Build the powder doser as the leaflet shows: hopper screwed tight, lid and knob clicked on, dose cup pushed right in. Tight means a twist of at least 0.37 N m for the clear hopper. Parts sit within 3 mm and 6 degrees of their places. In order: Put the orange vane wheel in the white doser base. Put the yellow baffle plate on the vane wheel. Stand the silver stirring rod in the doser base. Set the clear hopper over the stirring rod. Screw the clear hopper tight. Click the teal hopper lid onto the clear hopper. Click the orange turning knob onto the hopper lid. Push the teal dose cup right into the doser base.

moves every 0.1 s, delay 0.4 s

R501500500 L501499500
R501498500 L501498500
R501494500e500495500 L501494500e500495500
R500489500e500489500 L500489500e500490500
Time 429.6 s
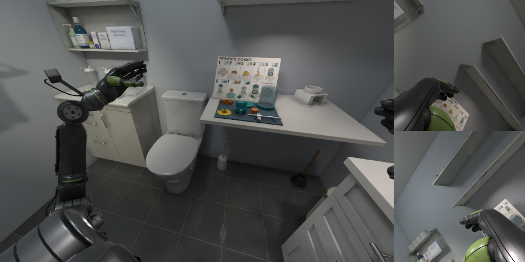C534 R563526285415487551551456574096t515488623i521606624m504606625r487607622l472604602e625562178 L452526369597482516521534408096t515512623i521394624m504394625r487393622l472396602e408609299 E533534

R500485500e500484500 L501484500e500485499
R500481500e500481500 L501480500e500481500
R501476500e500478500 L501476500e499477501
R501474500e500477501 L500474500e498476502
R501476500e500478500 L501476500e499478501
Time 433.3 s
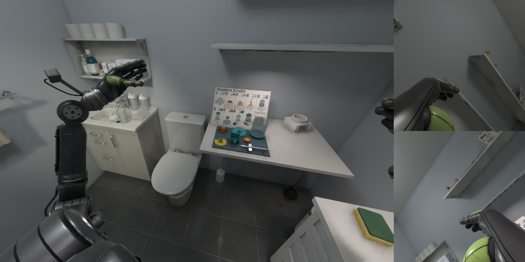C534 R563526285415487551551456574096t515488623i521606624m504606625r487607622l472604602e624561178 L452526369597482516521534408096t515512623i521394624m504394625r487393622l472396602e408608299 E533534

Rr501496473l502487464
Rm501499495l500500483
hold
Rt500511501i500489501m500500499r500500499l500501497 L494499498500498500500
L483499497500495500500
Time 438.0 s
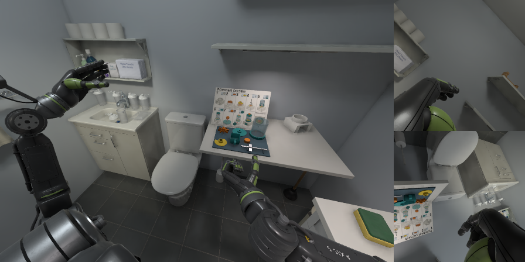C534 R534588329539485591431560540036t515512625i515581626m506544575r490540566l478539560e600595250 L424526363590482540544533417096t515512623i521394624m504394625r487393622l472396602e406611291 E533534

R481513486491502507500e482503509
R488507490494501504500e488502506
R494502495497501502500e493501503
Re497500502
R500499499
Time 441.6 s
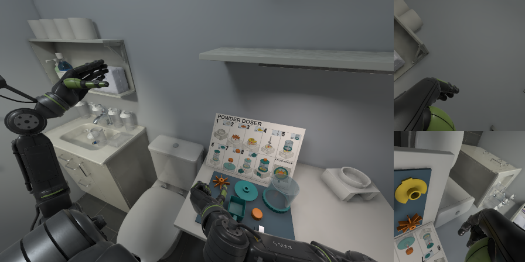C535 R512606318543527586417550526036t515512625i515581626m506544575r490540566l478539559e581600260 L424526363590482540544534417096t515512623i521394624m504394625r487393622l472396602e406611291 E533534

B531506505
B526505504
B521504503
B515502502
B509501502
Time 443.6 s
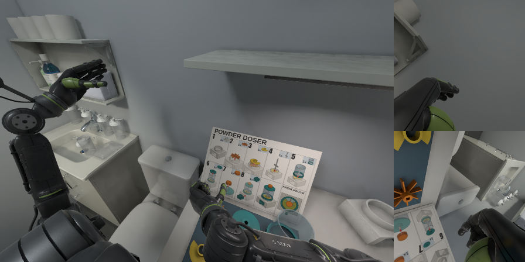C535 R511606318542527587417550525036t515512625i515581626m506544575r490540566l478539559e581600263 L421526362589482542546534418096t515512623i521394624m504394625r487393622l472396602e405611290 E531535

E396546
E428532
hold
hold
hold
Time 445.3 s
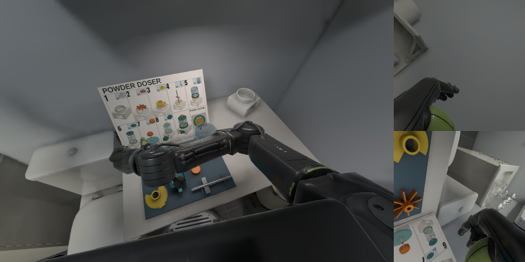C553 R448603306471543585424544452036t515512625i515581626m506544575r490540566l478539559e541594311 L351519279538482591589533469096t515512623i521394624m504394625r487393622l472396602e387604214 E490553

R504517504476494498500
R504516503481495498500
R502515502487497498500
R502515501493498499500
R501509500497499500500
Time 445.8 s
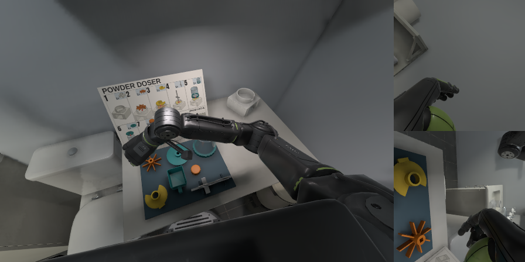C553 R450615308466582546435515425036t515512625i515581626m506544575r490540566l478539560e550595311 L351519279538482591589533469096t515512623i521394624m504394625r487393622l472396602e387604214 E490553

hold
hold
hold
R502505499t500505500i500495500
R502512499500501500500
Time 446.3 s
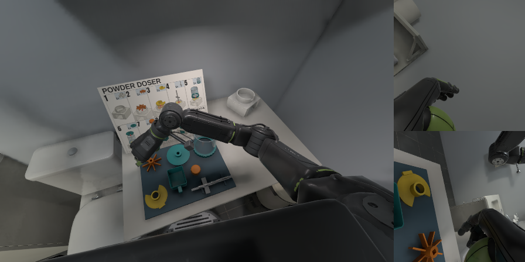C553 R450623309466591525440500420036t515512625i515581626m506544575r490540566l478539560e551598309 L351519279538482591589533469096t515512623i521394624m504394625r487393622l472396602e387604214 E490553

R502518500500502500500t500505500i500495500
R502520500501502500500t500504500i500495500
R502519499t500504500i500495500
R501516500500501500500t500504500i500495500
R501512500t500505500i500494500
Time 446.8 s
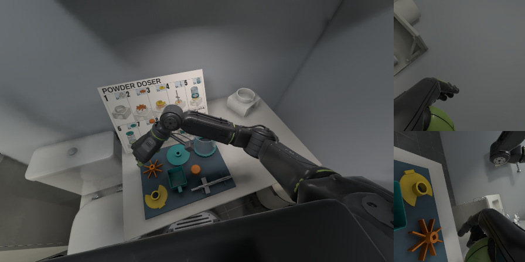C553 R451626309466591525439500421031t515515625i515578626m506544575r490540566l478539559e551599308 L351519279538482591589533469096t515512623i521394624m504394625r487393622l472396602e387604214 E490553

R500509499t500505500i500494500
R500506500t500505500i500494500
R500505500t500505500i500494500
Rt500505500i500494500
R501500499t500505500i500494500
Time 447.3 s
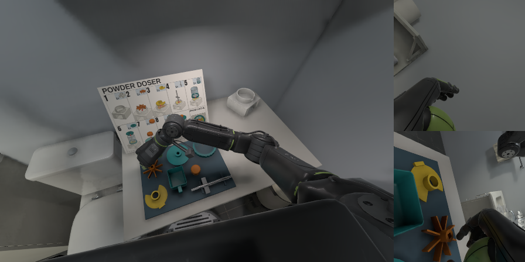C553 R451636310467591526437500422021t515521625i516571626m506544575r490540566l478539559e552603305 L351519279538482591589533469096t515512623i521394624m504394625r487393622l472396602e387604214 E490553

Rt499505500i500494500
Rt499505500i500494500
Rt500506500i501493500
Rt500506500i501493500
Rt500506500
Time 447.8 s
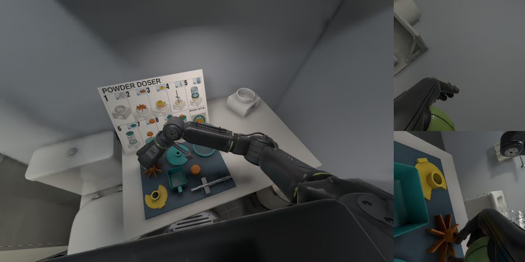C553 R450638310467591527437500422009t516528625i516561626m506544575r490540566l478539559e552603305 L351519279538482591589533469096t515512623i521394624m504394625r487393622l472396602e387604214 E490553

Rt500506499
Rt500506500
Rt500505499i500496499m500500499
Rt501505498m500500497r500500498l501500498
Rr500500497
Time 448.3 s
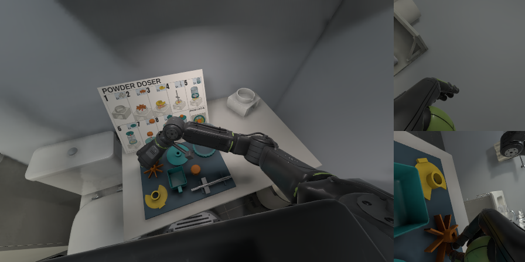C553 R450638310467591527437500422000t515537625i517551626m506544575r490540566l478539560e552603305 L351519279538482591589533469096t515512623i521394624m504394625r487393622l472396602e387604214 E490553

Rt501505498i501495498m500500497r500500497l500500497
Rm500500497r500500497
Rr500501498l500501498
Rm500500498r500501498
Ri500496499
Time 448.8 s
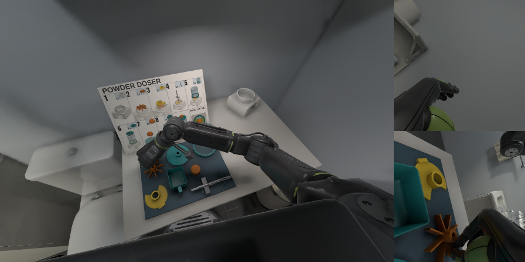C553 R450638310467591527437500422000t515539624i517551625m506544572r490540564l479539558e552603305 L351519279538482591589533469096t515512623i521394624m504394625r487393622l472396602e387604214 E490553

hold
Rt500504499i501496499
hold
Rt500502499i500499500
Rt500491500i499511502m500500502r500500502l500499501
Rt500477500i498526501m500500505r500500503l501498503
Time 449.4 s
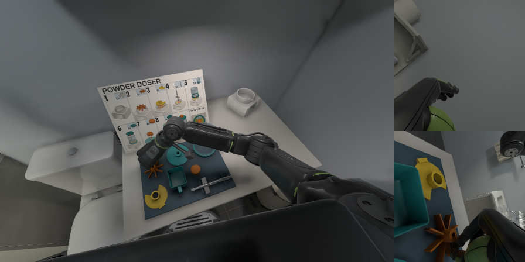C553 R450638310467591527437500422000t515540624i517551625m506544569r490541561l479540555e552603305 L351519279538482591589533469096t515512623i521394624m504394625r487393622l472396602e387604214 E490553

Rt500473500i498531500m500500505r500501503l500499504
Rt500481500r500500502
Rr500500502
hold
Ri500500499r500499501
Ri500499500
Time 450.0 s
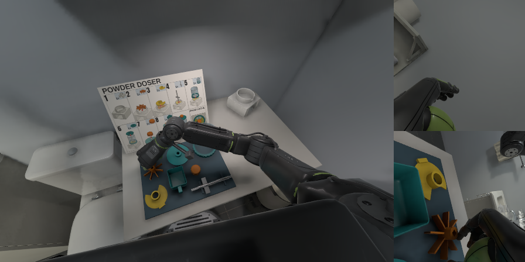C553 R450638310467591527437500422029t515516625i515576627m506544573r490541564l479539559e552603305 L351519279538482591589533469096t515512623i521394624m504394625r487393622l472396602e387604214 E490553

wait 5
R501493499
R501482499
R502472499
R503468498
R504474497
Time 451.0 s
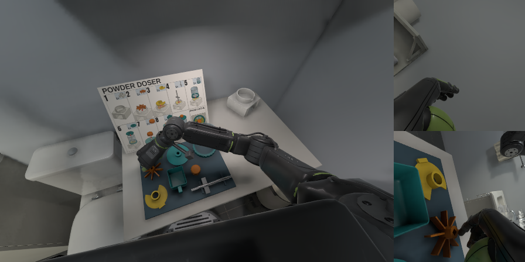C553 R450638310467591527437500422036t515511625i515581626m506544574r490540566l478539559e552603305 L351519279538482591589533469096t515512623i521394624m504394625r487393622l472396602e387604214 E490553

R503487498
hold
R501500499
hold
hold
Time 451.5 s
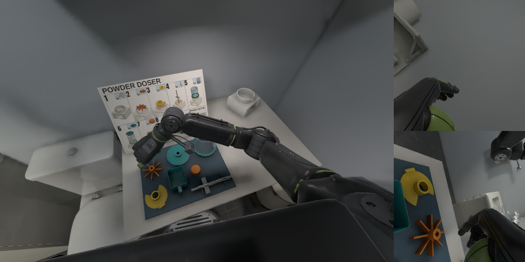C553 R451626309467591527437500422036t515511625i515581626m506544574r490540566l478539559e552599308 L351519279538482591589533469096t515512623i521394624m504394625r487393622l472396602e387604214 E490553

hold
R503497497500494500500
R505495494500489500500
R507493492500484501500
R508493490500481500500
R507494491500482500500
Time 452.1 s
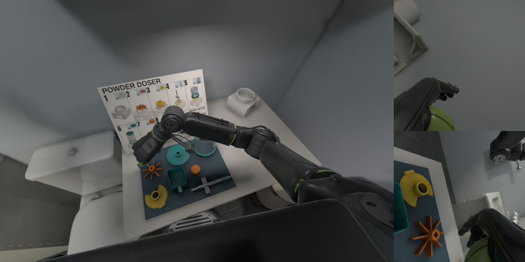C553 R451626309467591527437500422036t515511625i515581626m506544574r490540566l478539559e552599308 L351519279538482591589533469096t515512623i521394624m504394625r487393622l472396602e387604214 E490553

R506497492500485500500
R504504495500490500500
R502509497500495500500
R501507498500498500500
hold
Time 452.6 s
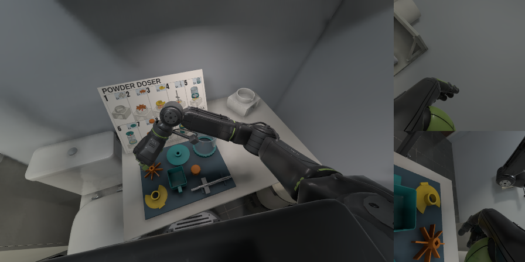C553 R454623305461590517462500408036t515511625i515581626m506544574r490540566l478539559e551596310 L351519279538482591589533469096t515512623i521394624m504394625r487393622l472396602e387604214 E490553

hold
hold
R500507498t500504500i500495500
R499515497500501500500
R499519497t500504500i500495500
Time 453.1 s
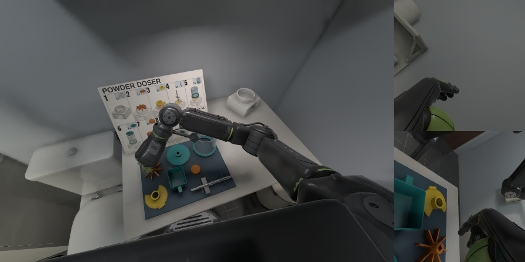C553 R455626303459590512471500404036t515511625i515581626m506544574r490540566l478539559e550597310 L351519279538482591589533469096t515512623i521394624m504394625r487393622l472396602e387604214 E490553

R499518498t500504500i500494500
R499515499t500504500i500494500
R499512499t500504500i500493500
R500510499t500504500i500493500
R500507499t500505500i500493500
Rt500505500i500493500
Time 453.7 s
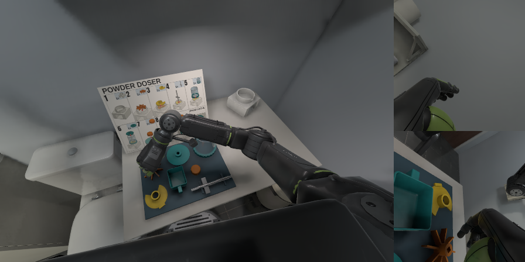C553 R454633303459591513470500404029t515516625i515575626m506544574r490540566l478539559e550600307 L351519279538482591589533469096t515512623i521394624m504394625r487393622l472396602e387604214 E490553

R501500499t500505500i501493500
Rt500505500i501493500
Rt500506500i501493500
Rt500506500
Rt500508498i501491497
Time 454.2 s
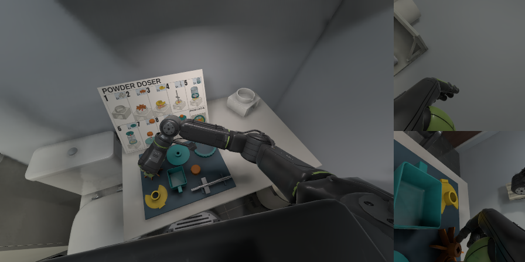C553 R453638302459591513470500404017t515522625i515565626m506544574r490540566l478539559e549602306 L351519279538482591589533469096t515512623i521394624m504394625r487393622l472396602e387604214 E490553

Rt501515495i502484493m500500497r500500497l501500497
Rt502521493i504478490
Ri504480491m500500497r500500497
Rt502522493i504480492m500500497r500500497l501501498
Rm500500497r500500497l501501498
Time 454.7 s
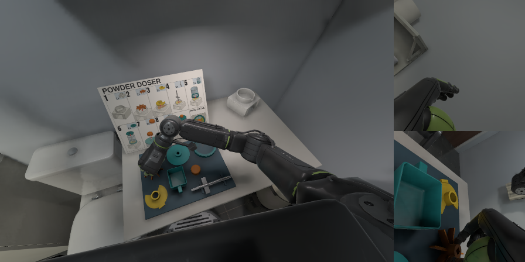C553 R453638302459590513470500404010t515527625i516559627m506544574r490540566l478539559e549602306 L351519279538482591589533469096t515512623i521394624m504394625r487393622l472396602e387604214 E490553

Rm500500497r500500497l500500498
Rt503522493i494481491m500500497r500500497l500500498
Rt506523493m500500497l500500498
R502499500
R501489500500500500500t510523493m500500497r500501498l500501498
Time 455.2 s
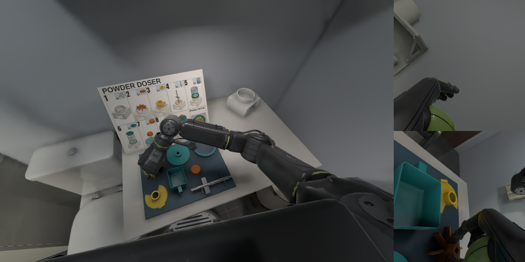C553 R453638302459590513470500405008t515527625i526555625m506544569r490540561l479540555e549602306 L351519279538482591589533469096t515512623i521394624m504394625r487393622l472396602e387604214 E490553

R500476500t510521494i496484493
R500463499t508514497i495490496m500501498
R502455499t506512497i497491497r499501499l500501499
R505447503500502500500t501512497i501492497
R510444508500505500500t498512497i501490497r499502499
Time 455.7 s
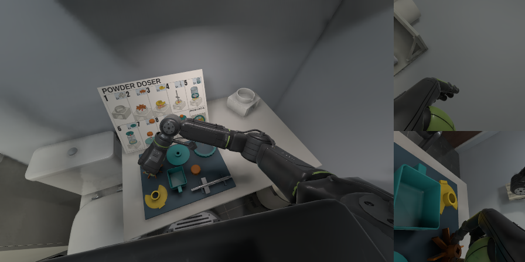C553 R453636302460591512470500405008t513527624i523555625m506544565r491540558l479540552e549601306 L351519279538482591589533469096t515512623i521394624m504394625r487393622l472396602e387604214 E490553

R522451519500509500500i501489496
R533463529500514500500t499512497i502487496
R542477536500518500500t500514497i503485495r500501500
R545488539500519500500t500516496i503483494
R546493540500519500500t500517495i503482493
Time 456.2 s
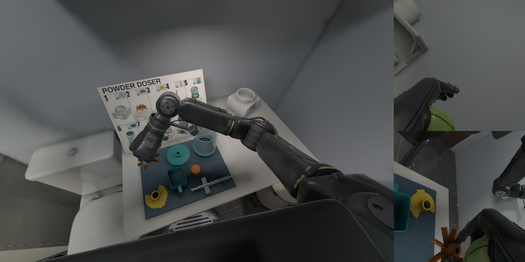C553 R455612304460591514467500406009t519528624i516559626m506545563r490542556l478542551e549592313 L351519279538482591589533469096t515512623i521394624m504394625r487393622l472396602e387604214 E490553

R545494539500519500500t500519494i503480492
R545493540500520500500t500520493i503479491
R545493540500520500500i503478491
R545494540500520499500
R546494540501520499500
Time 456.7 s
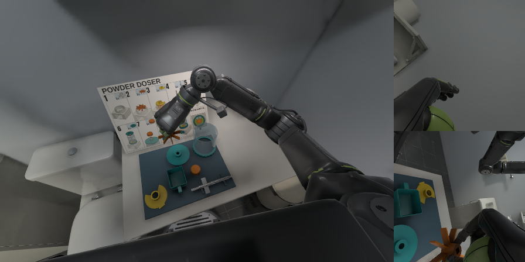C553 R476600324466591525440500420009t518528625i516559626m506545563r490543556l478542551e569587314 L351518279539483591589534469096t515512623i521394624m504394625r487393622l472396602e386604214 E490553

R545493540501519500500
R545493540500519500500
R546493541500520500500
R545493540501520500500e517488494
R545493540501520500500
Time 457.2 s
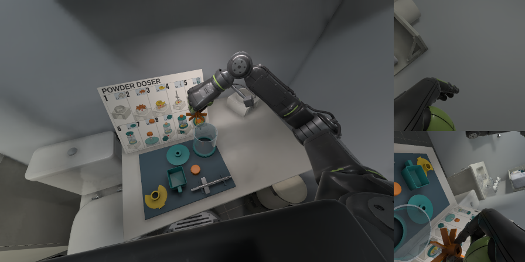C553 R500597347478591536415500448009t517528624i516558626m506545563r490543556l478542551e587583309 L351519279538482591589533469096t515512623i521394624m504394625r487393622l472396602e386604214 E490553

R545493540500520499500
R545493541500519499500
R545493541501519500500
R545493541501520500500t500520494
R545494540501520500500
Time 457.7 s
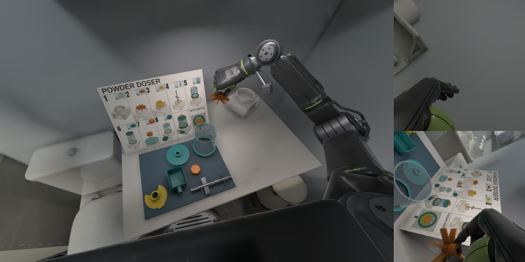C553 R524594369492591541402499482009t517528624i516558626m506545563r490543556l478542551e597578305 L351519279538482591589533469096t515512623i521394624m504394625r487393622l472396602e386604214 E490553

R544498540501520499500
R541506538501518499500
R531521529501514499500
R520534518501509500500
R510538508
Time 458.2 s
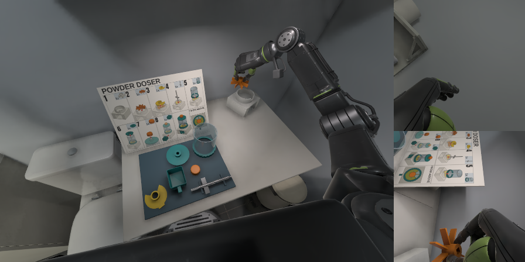C553 R549591392507591541402499519009t517528624i516558626m506545563r490543556l478542551e597572307 L351518279538482591589533469096t515512623i521394624m504394625r487393622l472396602e386604214 E490553

R503533502501501499500
R500527499
R500521498500500500500
R500510499
R500503499t500520494i504478491
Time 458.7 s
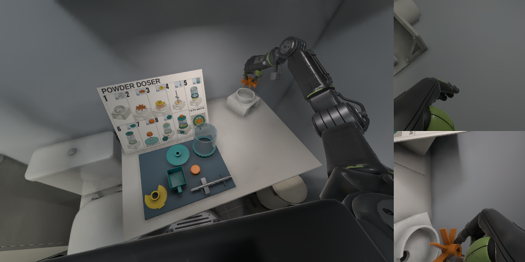C553 R564603406516591538408499540009t516528624i516558626m506545563r490543556l478542551e593574309 L351518279538483591589533469096t515512623i521394624m504394625r487393622l472396602e386604213 E490553

hold
hold
hold
hold
R500498499
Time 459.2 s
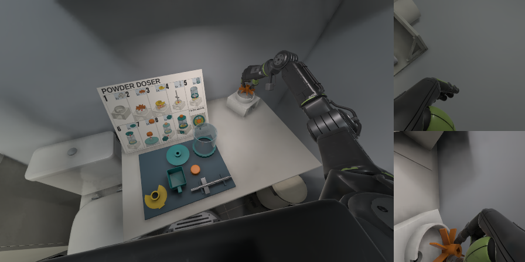C553 R564613406517591538409500540009t516528624i516558626m506545563r490543556l478542551e592578308 L351518279538482591589534469096t515512623i521394624m504394625r487393622l472396602e386604214 E490553

hold
hold
hold
R501500498
R501501497498498501500
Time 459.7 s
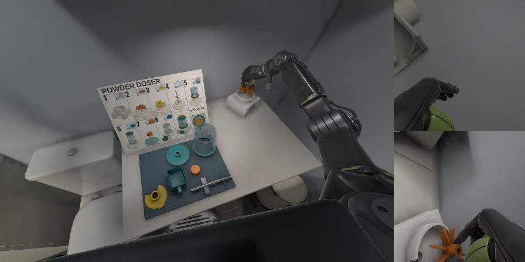C553 R563613406517591539409500540009t515528624i516558626m506545563r490543556l478542551e592578308 L351518279538482591589534469096t515512623i521394624m504394625r487393622l472396602e386604214 E490553

R501503497497497502500
R500503497497497503500
R500504497498498502500
R500504498498498501500
R500505498
R500504498499499501500
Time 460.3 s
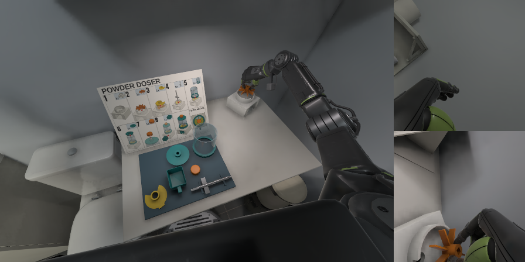C553 R563614405514592536407499538009t515528624i516558626m506545563r490543556l478542551e592578308 L351518279538482591589534469096t515512623i521394624m504394625r487393622l472396602e386604214 E490553

R501505498
R501505499
R501505499
R501505499
R500505499
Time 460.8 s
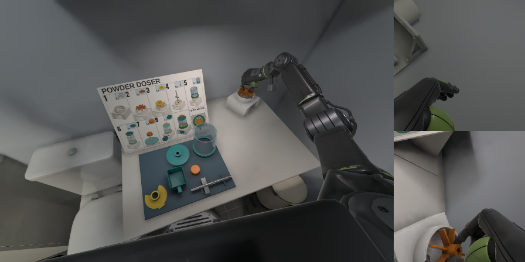C553 R563617405511593534406498535009t515528624i516558626m506545563r490543556l478542551e590578309 L351518279538482591589534469096t515512623i521394624m504394625r487393622l472396602e386604214 E490553

R500504499
R501504499
R501505499
R500505499
R500504499
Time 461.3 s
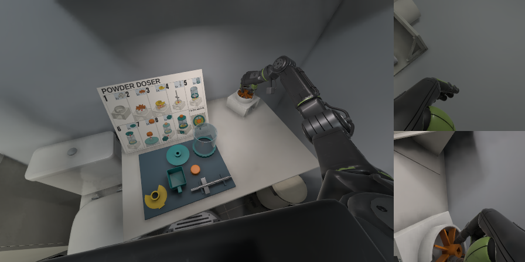C553 R563620405511593534406498535009t515528624i516558626m506545563r490543556l478542551e590579309 L351518279538482591589534469096t515512623i521394624m504394625r487393622l472396602e386604214 E490553

R500504499
R501503499
Re501498500
Rt503520494
hold
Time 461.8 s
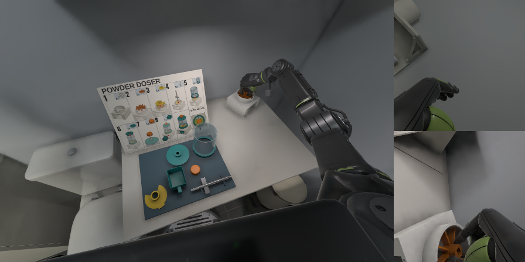C553 R563623405511593534406498535009t515528624i516558626m506545563r490543556l478542551e589580309 L351518279538482591589534469096t515512623i521394624m504394625r487393622l472396602e386604214 E490553

hold
hold
hold
R500500499
hold
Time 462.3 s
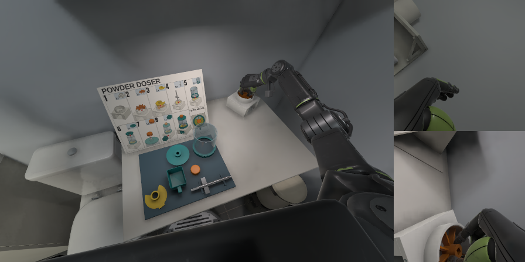C553 R563624405511593534406498535009t515528624i516558626m506545563r490543556l478542551e589580309 L351518279538482591589534469096t515512623i521394624m504394625r487393622l472396602e386604214 E490553

hold
Ri504479491
Rt501509498i501490497
Rt500499500i498500500
R500500498t499498500i495503500
R501497499t500496500i498504500
R501488497500499500500t501490500i499515499m500499503r500499502l500499502
R500480492500498500500t501479500i499527499m500500504r500497504l500499503
R496481477501494500500t501483500m500499508r500498506l501498506
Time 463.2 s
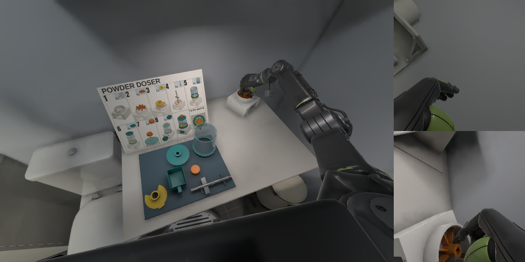C553 R563624405511593534406498535010t514527624i517559626m506545563r490543556l478542551e589580309 L351518279538482591589534469096t515512623i521394624m504394625r487393622l472396602e386604214 E490553

R492489460501489500500t500491500m500499507r500499504l500499504
R490496447500485501500i500503500m500500506l500500503
R489500441500484501500m500500503r500500502l500500502e534504466
R488502438500483501500m500500502r500500502e533500465
R487503439500482501500r500500502e529497467
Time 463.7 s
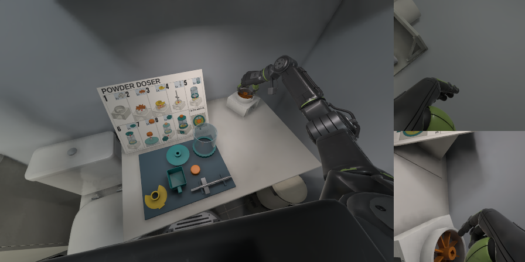C553 R562618400510593535405498531041t515508625i515584626m506544567r490540560l478540554e594580306 L351518279538482591589533469096t515512623i521394624m504394625r487393622l472396602e386604213 E490553

R487503439500482501500r500500502l501500501
R487502438500482501500r500500502
R487502438500482501500
R487502439500482501500l500499501
R487503439500482501500
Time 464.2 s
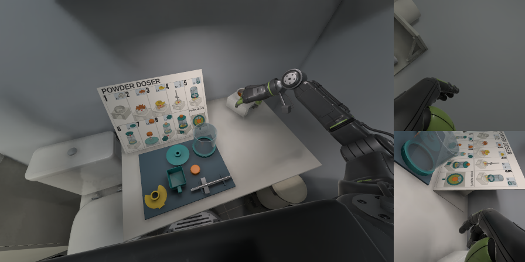C553 R555618370499593538400498502044t515507625i515587626m506543574r490540564l478540558e612581288 L351518279539482591589534469096t515512623i521394624m504394625r487393622l472396602e386604214 E490553

R485502441500482501500
R479503443500482501500
R471503448501481501500
R461503455501481501500
R454503462500481500500
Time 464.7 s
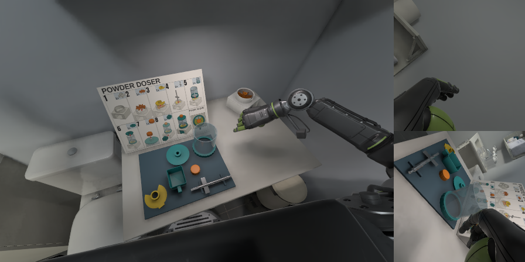C553 R548619338486592536405498470044t515507625i515587626m506543574r490540566l479539559e624573273 L351518279538482591589534469096t515512623i521394624m504394625r487393622l472396602e386604214 E490553

R448502469500482500500e471544528
R446502474500483500500
R444503475500482501500
R445503476500482501500
R446502475501483500500
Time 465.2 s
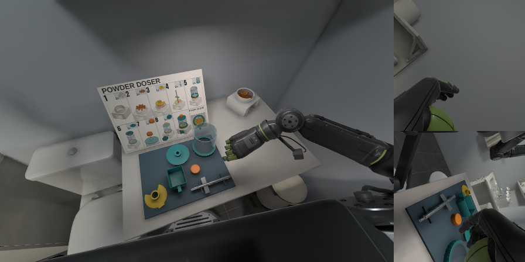C553 R530621311474592531421498439044t515507625i515587626m506543574r490540566l478539560e622578273 L351518279538482591589534469096t515512623i521394624m504394625r487393622l472396602e386604214 E490553

R446502475501483500500
R445502475501483501500
R446502475500483501500
R450502476500484501500
R455502478501486501500
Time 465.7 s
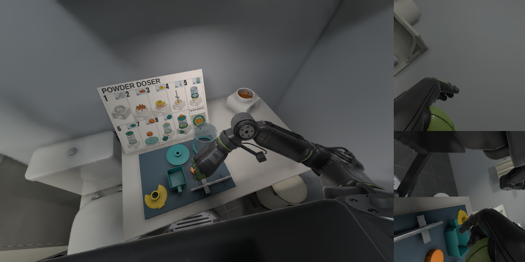C553 R500623296466591522445499417044t515507625i515587626m506543574r490540566l478539560e596599291 L351518279538482591589533469096t515512623i521394624m504394625r487393622l472396602e386604214 E490553

R463503482501488501500
R471504486500491501500
R481507491500494501500
R489510495500497501500
R496507497
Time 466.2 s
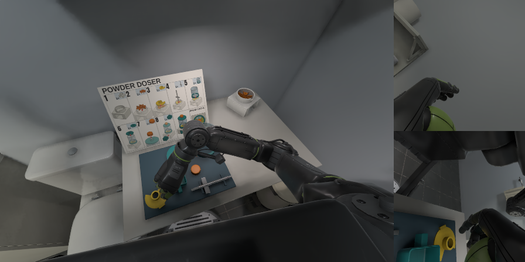C553 R472625283460591512472500404044t515507625i515587626m506543574r490540566l478539560e564606301 L351519279538482591589533469096t515512623i521394624m504394625r487393622l472396602e387604214 E490553

hold
hold
hold
hold
hold
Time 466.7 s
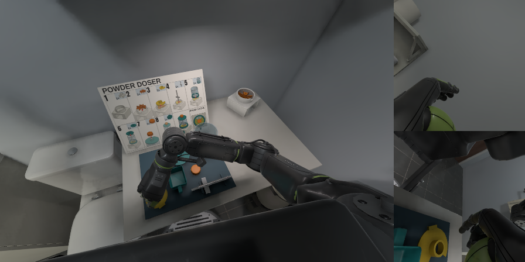C553 R462629278459591507482500402044t515507625i515587626m506543574r490540566l478539560e553608301 L351518279538482591589533469096t515512623i521394624m504394625r487393622l472396602e387604214 E490553

R501499500
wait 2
R501507499500499500500t500503500i500496500
R500515498
R500519497t500503500i500496500
R500519498t500503500i500496500
R500516499t500503500i500495500
R500512499t500503500i500495500
